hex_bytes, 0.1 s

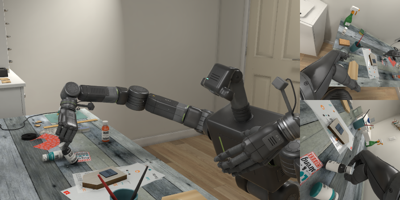R -332 455 1163, -36 91 -21, 51 0 -86, 14, tips 15 24 124, 15 62 125, 6 44 71, -10 40 63, -22 40 57. L 217 306 778, -43 47 77, 68 -39 62, 96, tips 15 12 123, 21 -106 124, 4 -106 125, -13 -107 122, -28 -104 102. Camera 1304, 0 23 97, 100 -1 0

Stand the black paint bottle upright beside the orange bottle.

82B7FF776802819800FFF800800800800800800800800800800800800800800800800800800800800800000800800800800800800800800800800800800800800800
